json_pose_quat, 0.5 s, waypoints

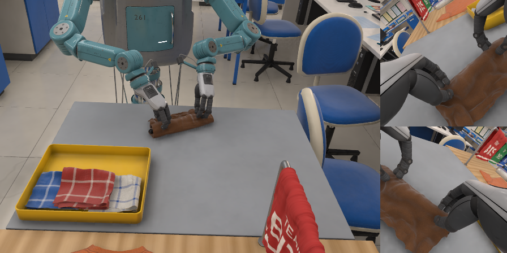R 622 -33 41, -5 20 -98, 93 37 3, 14, tips 16 35 123, 21 62 124, 4 66 124. L 587 100 42, 5 -20 -98, -99 -11 -3, 13, tips 16 -34 123, 21 -61 124, 4 -64 124. Base. Camera 1578 -201 685, -80 22 -56, 23 97 5
{"right": {"position": [0.622, -0.033, 0.041], "rotation": [0.077, -0.556, -0.825, -0.071], "gripper": 0.014, "thumb": [0.016, 0.035, 0.123], "index": [0.021, 0.062, 0.124], "middle": [0.004, 0.066, 0.124]}, "left": {"position": [0.587, 0.100, 0.042], "rotation": [0.058, 0.738, -0.666, 0.089], "gripper": 0.013, "thumb": [0.016, -0.034, 0.123], "index": [0.021, -0.061, 0.124], "middle": [0.004, -0.064, 0.124]}, "base": [0.000, 0.000, 0.000]}

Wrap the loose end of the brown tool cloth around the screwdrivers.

{"right": {"gripper": 0.004, "thumb": [0.015, 0.038, 0.124], "index": [0.021, 0.055, 0.126], "middle": [0.004, 0.057, 0.126]}, "left": {"gripper": 0.002, "thumb": [0.015, -0.039, 0.125], "index": [0.021, -0.055, 0.126], "middle": [0.004, -0.056, 0.126]}}
